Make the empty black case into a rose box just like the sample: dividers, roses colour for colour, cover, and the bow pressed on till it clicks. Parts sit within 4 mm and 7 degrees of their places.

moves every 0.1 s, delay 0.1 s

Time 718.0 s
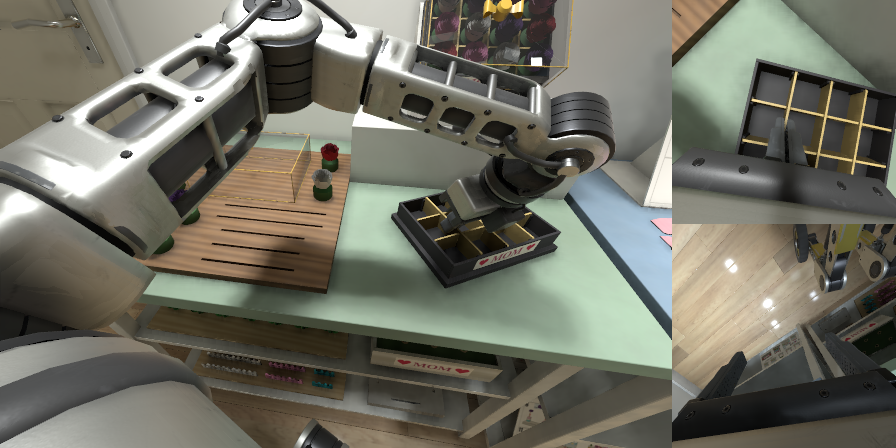C543 R600565219500600500415500553110e606542155 L547578333486591540594500534002e485514326 E532542

hold
hold
L500500500
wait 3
L500501500500500500517
hold
L500502500
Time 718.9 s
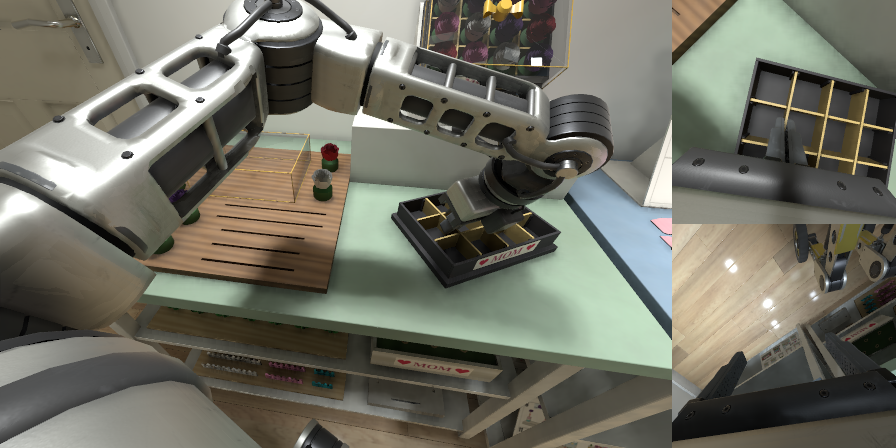C543 R600565219500600500415500553110e606542155 L547578333486591540594500534004e485514326 E532542

hold
L500497500
L500488500
L498480500
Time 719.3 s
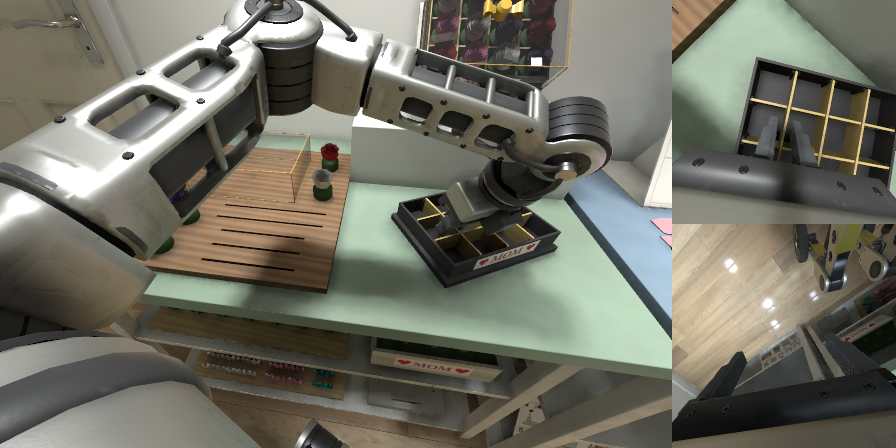C543 R600565219500600500415500553110e606542155 L547578333486591540594500534019e485514326 E532542

L491478501500500501500
L481480503500503501503
L467483504500507500500
L457487505500511500500
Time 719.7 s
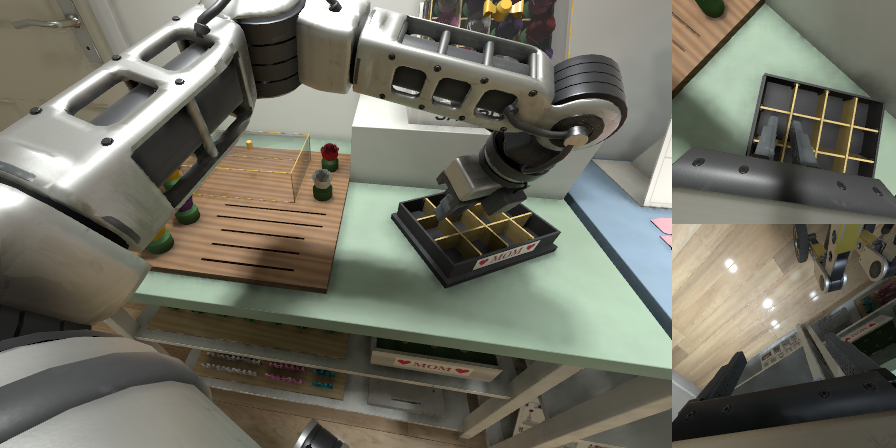C543 R600566219500600500415500553110e606542155 L542569334486590540595500532022e480510327 E532542

L454490505500515501500
L453492505501517501506
L453493505501517500500
L453494504500517500503
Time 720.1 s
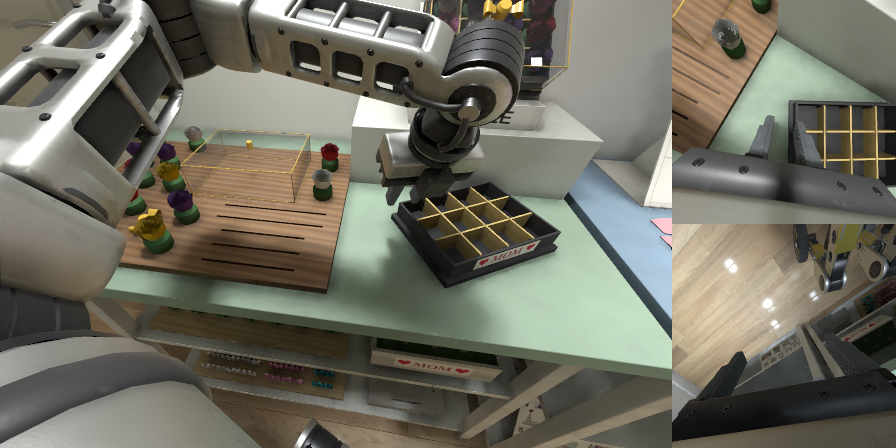C543 R600566219500600500415500553110e606542155 L523564336495590543599500512028e456507331 E532542

L453495504500517501500
L453495504501518501503e435511484
L454495504501518500500e434515477
L453496502501517500503
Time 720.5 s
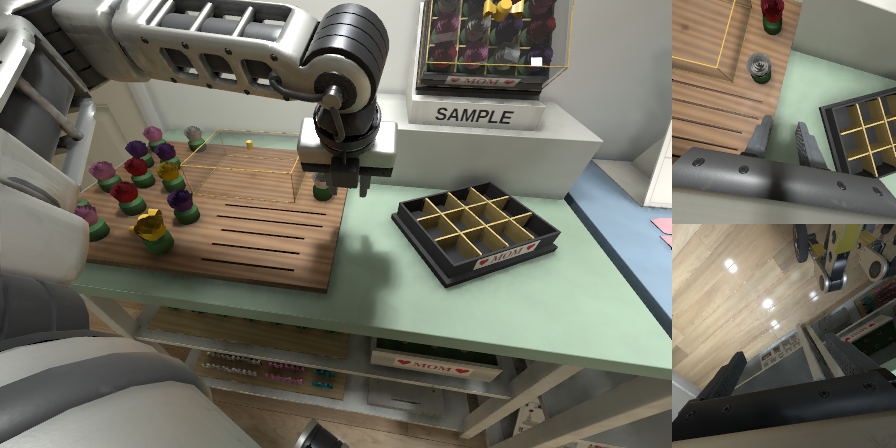C543 R600566219500600500415500553110e606542155 L502562338507589544599500485034e427511327 E532542

L453497502501517500500
L453497502500517500503
L453498501500517500500
L453498501501518500503
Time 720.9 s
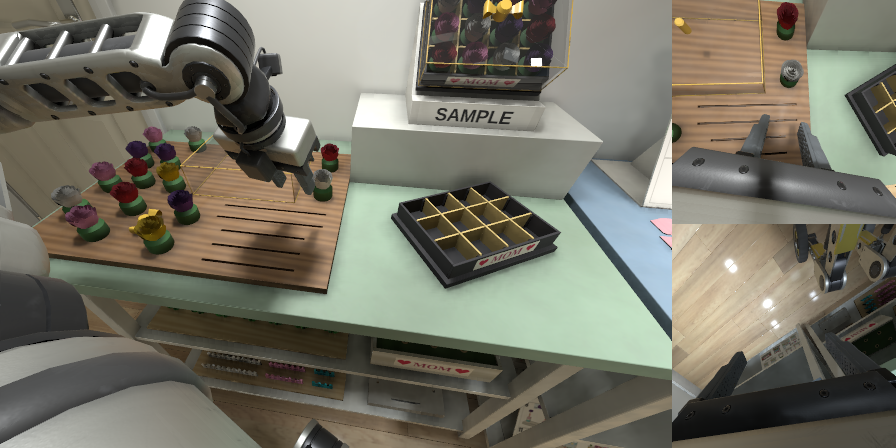C543 R600566219500600500415500553110e606542155 L481560338519589542591500459040e400524311 E532542

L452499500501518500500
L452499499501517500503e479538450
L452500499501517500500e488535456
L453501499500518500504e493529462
